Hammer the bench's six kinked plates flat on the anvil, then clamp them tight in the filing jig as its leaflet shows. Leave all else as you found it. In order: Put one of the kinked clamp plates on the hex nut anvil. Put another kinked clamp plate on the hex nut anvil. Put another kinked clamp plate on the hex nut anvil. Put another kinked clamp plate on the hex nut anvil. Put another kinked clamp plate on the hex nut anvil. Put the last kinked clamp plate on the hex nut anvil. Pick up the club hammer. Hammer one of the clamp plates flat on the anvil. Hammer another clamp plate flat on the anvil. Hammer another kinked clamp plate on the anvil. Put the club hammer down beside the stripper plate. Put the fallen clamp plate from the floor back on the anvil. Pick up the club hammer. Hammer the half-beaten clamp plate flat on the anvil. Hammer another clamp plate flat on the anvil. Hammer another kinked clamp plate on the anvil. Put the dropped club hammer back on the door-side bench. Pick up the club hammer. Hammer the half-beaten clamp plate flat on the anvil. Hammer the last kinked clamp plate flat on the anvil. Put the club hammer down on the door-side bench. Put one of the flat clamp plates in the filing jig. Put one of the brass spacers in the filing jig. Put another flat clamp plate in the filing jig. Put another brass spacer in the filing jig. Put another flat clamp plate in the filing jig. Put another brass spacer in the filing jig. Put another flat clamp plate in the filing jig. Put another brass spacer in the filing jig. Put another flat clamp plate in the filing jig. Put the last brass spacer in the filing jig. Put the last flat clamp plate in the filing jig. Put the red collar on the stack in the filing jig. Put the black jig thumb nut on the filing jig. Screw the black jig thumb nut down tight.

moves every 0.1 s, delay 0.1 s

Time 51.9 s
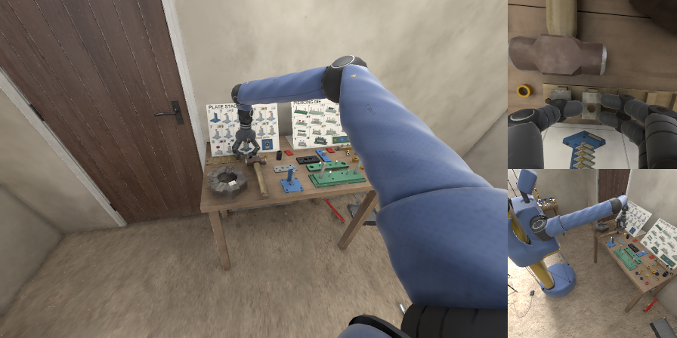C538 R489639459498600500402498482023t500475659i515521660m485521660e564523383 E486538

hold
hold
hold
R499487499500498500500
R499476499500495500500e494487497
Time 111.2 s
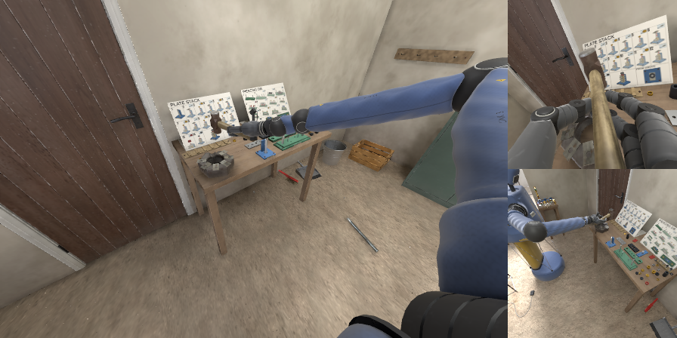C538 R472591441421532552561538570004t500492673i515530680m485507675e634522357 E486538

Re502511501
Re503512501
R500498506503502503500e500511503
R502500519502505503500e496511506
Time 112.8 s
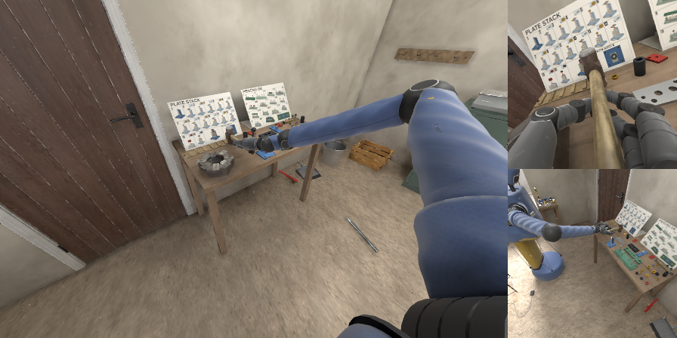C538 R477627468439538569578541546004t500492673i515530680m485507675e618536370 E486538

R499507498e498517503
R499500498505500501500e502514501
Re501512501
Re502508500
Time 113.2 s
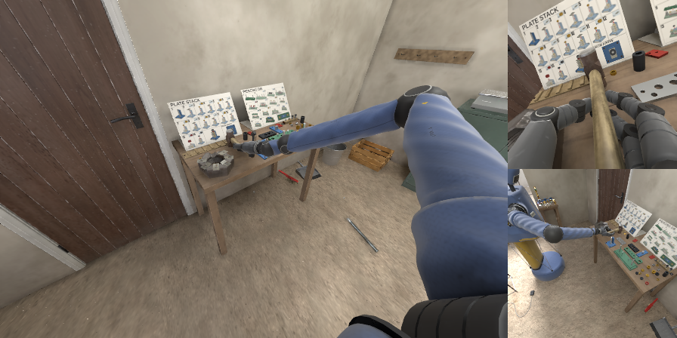C538 R477630468439538570578540547003t500492673i515530680m485507675e617539371 E486538

Re502508500
Re502507500
Re500507501
R499499499499500499500t500508496i500484496m500496498e499506501
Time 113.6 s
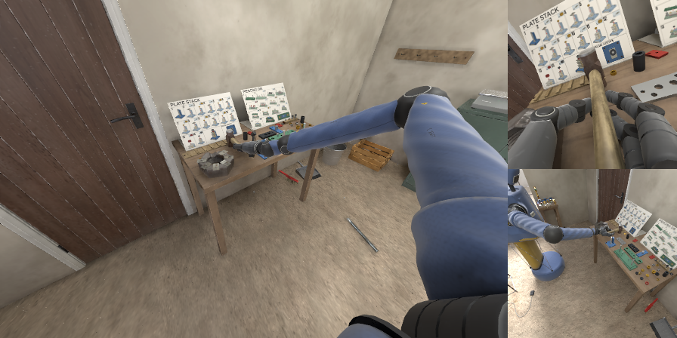C538 R477630468439537570578540547003t500492673i515530680m485507675e617539371 E486538

Rt500501500i500499500m500499500e501506500
Rt500499500i500501500m500502500
Rt500497500i500502500m500503500
Rt500496500i500503500m500504500
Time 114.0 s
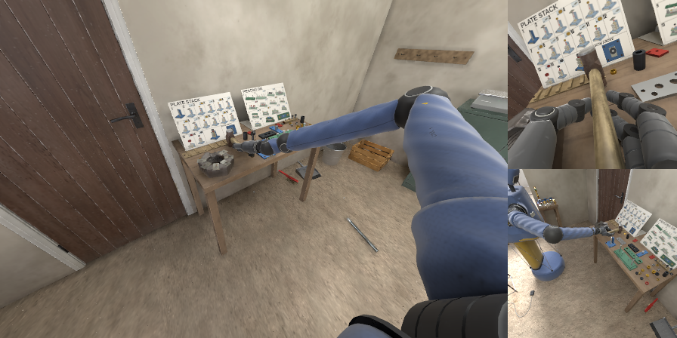C538 R477629469439539569579540547008t500490673i515533680m485508675e617539371 E486538

Rt500487501i500505499m500514501
R499498499501500500500t500478503i500512498m500523502
Rt500479503i500508498m500528502
Rt500485502i500502499m500527501
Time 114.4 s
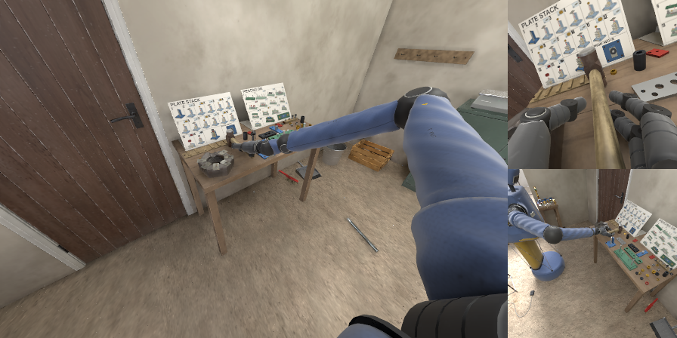C538 R476629469439539569578540547042t500471676i515542679m485529677e617540371 E486538

R500499499i500496500m500511501
Ri500493499m500500501
Rm500494500
Rt500499500i500497500m500494500
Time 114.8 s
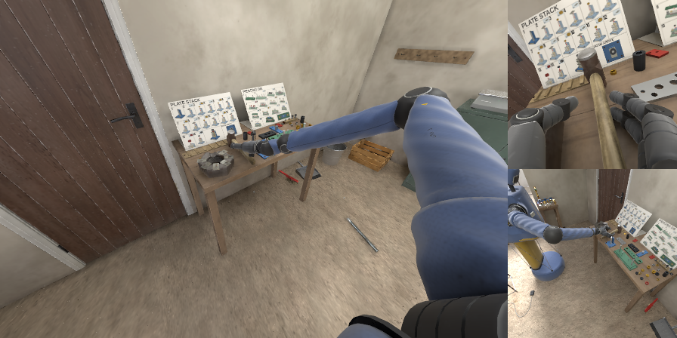C538 R477629469439539569579540547052t500464676i515537678m485540678e617540371 E486538

Rm500495500
Rm500495500
hold
Rm500496500
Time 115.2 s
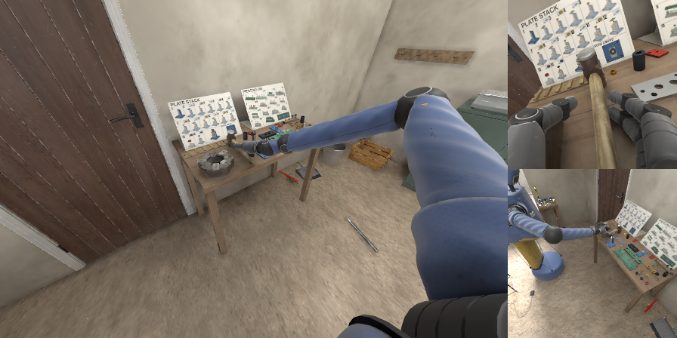C538 R477629469439539569579540547050t500463676i515536678m485536678e617540371 E486538

hold
hold
Rm500498499
hold
hold
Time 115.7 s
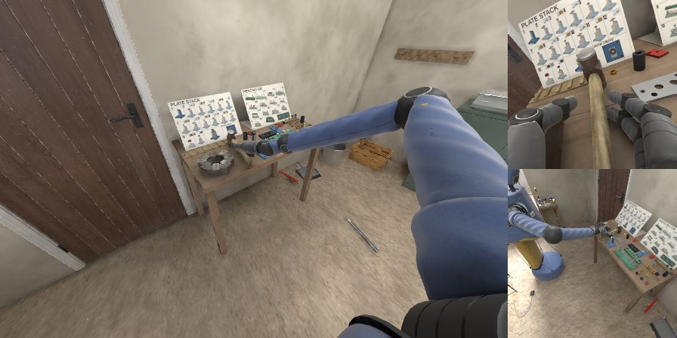C538 R477629469439539569579540547049t500463676i515536678m485534677e617540371 E486538

hold
hold
Rm500500499
Rm500501500
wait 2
R501503496504503500500t500502499i500497499m500499500
R502508494508506500500t500510498i500492498m500493499
R503511493508506500500t500503500i500497500m500498500
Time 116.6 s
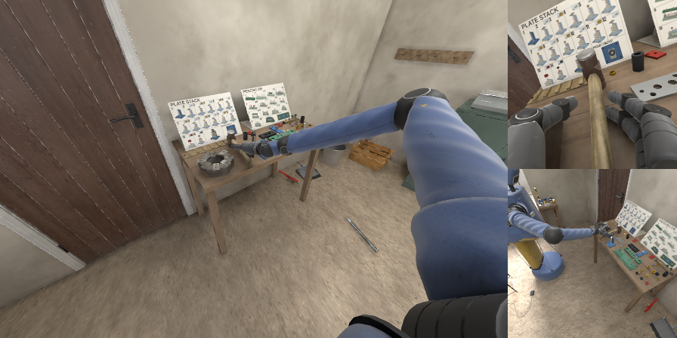C538 R477632468443534574581537546040t500468675i515531677m485532677e617542372 E486538

R502507495507505501500t500511498i500492499m500492499
R501503497t500497501i500502501m500502501
Rt500496501m500502501
hold
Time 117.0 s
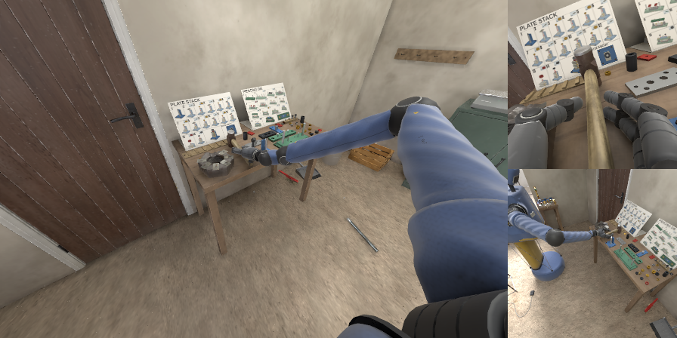C538 R478633467445530578582536545039t500469676i515531678m485531678e617546372 E486538

hold
Rt500504500i500496500m500496500
Ri500495500m500495500
Ri500495500m500495500
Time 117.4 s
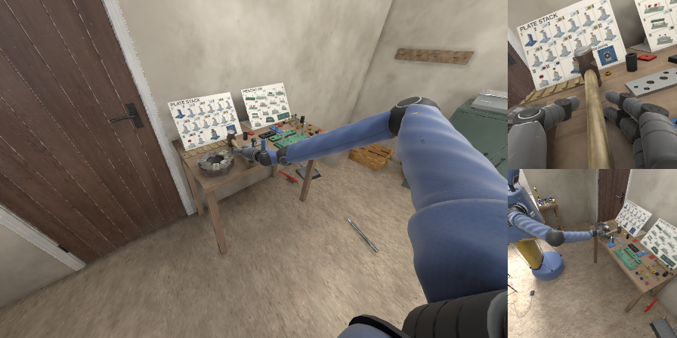C538 R478633467445530578582536545037t500469676i515529678m485529678e617546372 E486538

Rt500504500i500495500m500495500
Rt500504500i500495500m500495500
Rt500504500i500495500m500495500
Rt500504500i500495500m500495500
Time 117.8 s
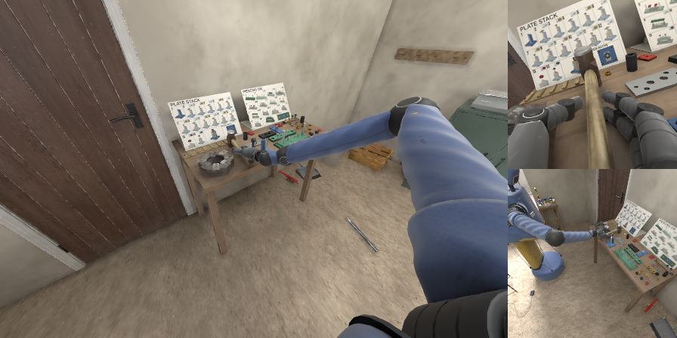C538 R478633467445530578582536545027t500474676i515524678m485524678e617546372 E486538

Rt500504500i500495500m500495500
Rt500504500i500495500m500495500
Rt500504501i500500499m500495500
Rt500501501i500501500m500500499
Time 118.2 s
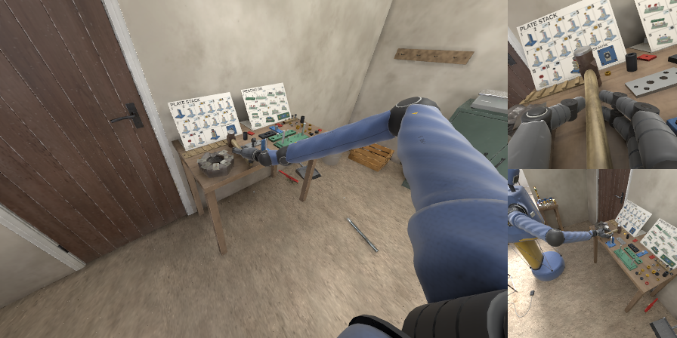C538 R478633467445530578582536545019t500478677i515521678m485519679e617546372 E486538

Rt500502499i500497499m500498499
Rt500504498i500494499m500496498
hold
Rt500505498m500495499
hold
hold
Ri500495499
Rt500505498
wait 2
Rt500511496i500491497m500492497
Rt500519492i500485494m500486494
Rt500523490i500482493m500483493
Ri500481492m500483493
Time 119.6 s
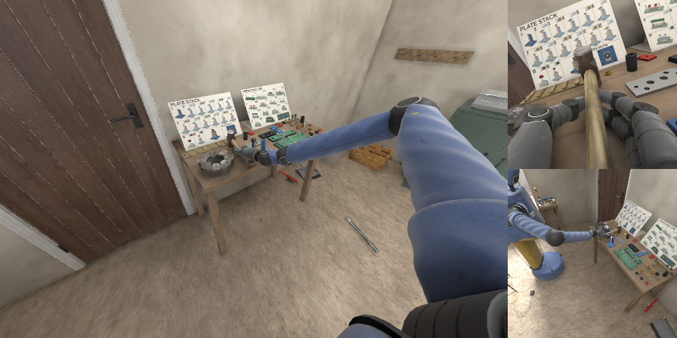C538 R478633467445530578582536545014t500481676i515518678m485516677e617546372 E486538

Rt500523489i500480492m500483493
hold
Rt500523489i500479492m500483493
Rt500524489
R500498497
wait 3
R500483498500498500500
R500467498500497500500
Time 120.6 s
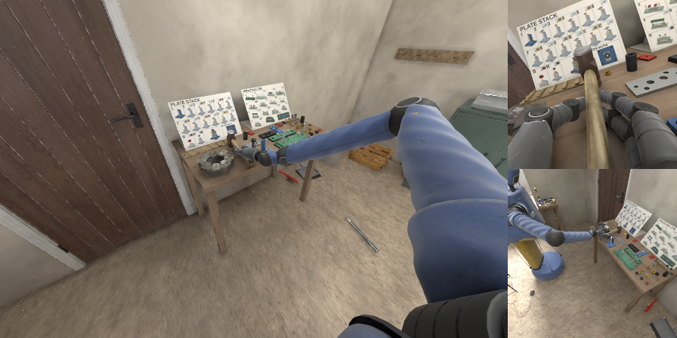C538 R478633467445530578582536545013t500481676i515519678m485516677e617546372 E486538

R501450498500494501500i500478491e515474490
R500437499501491502500m500482492
R497433493502489503500
R496435485502488504500
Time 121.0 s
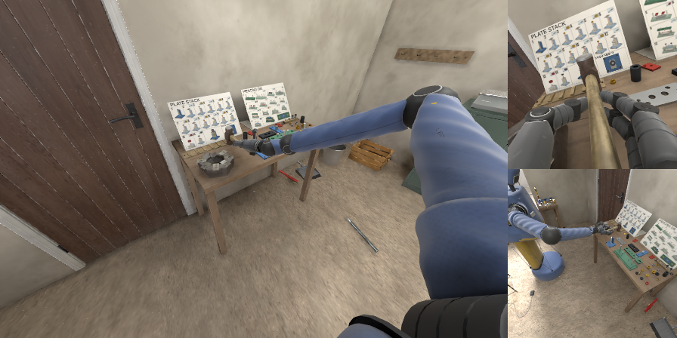C538 R478616466438533571578537551014t500484675i515521679m485520679e624534366 E486538

R493443474502487504500e520484484
R492453465503487504500i500477491m500474489e518488485
R489465460503489505500e516496488
R490473463503492505500
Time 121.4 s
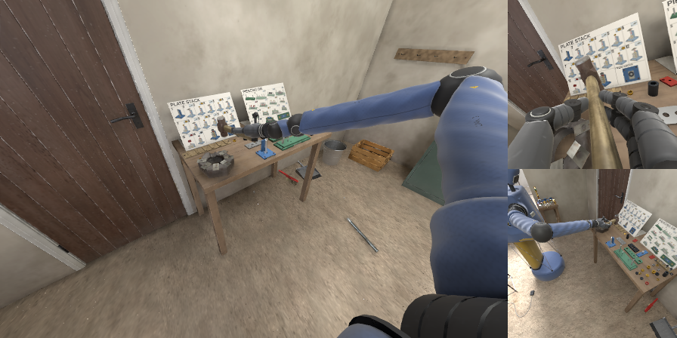C538 R476597454426533559567539563015t500484675i515520679m485523680e632524360 E486538

R491479469503495504500
R492483475503496504500
R494487486
hold
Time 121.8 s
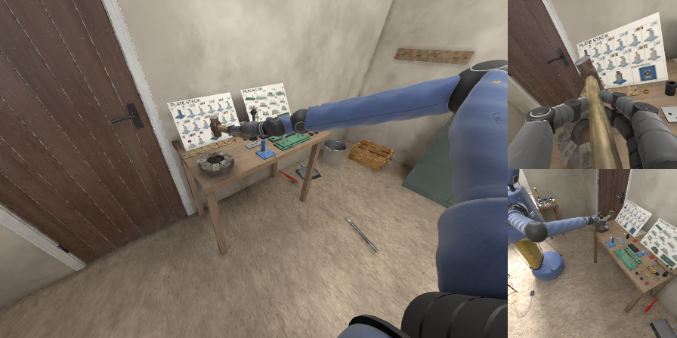C538 R472591442422533553562540567015t500484675i515520679m485523680e635523357 E486538

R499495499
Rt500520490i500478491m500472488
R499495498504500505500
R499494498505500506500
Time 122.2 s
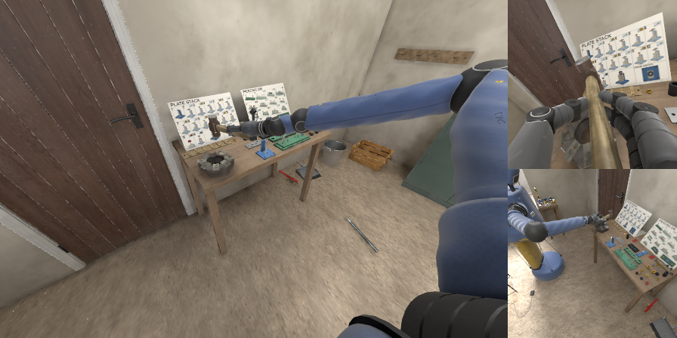C538 R472591442422532553562540567015t500484675i515520679m485523680e635523357 E486538

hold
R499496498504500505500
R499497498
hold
